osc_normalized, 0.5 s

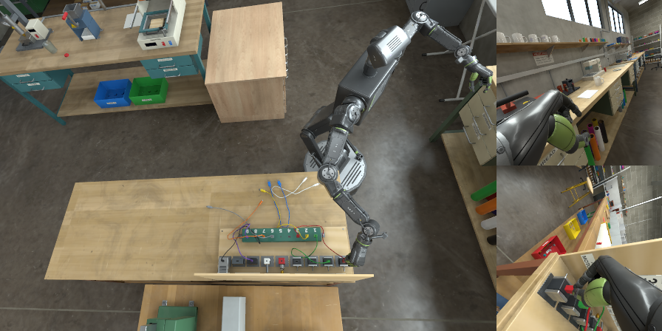R 400 -746 93, -38 -33 -87, 63 -78 2, 0, tips 14 42 124, 16 52 126, 6 44 67, -10 42 60, -21 40 54. L 498 386 228, 42 -46 -78, -88 0 -47, 20, tips 15 -22 124, 15 -71 126, 7 -43 74, -10 -40 66, -21 -39 60. Base. Camera 282 -1035 1492, -38 26 -89, 77 61 -15

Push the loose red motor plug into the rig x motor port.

[0.015, -0.025, 0.083, 0.000, 0.000, 0.000, 1.00, 0.000, 0.000, 0.000, 0.000, 0.000, 0.000, 0.000, 0.000, 0.000, 0.000, 0.000, 0.000, 0.000, 0.000, 0.000, 0.003, -0.014, 0.003, 0.000, 0.000, 0.000, 0.57, 0.000, 0.000, 0.000, 0.000, 0.000, 0.000, 0.000, 0.000, 0.000, 0.000, 0.000, 0.000, 0.000, 0.000, 0.000, 0.000, 0.000, 0.000]
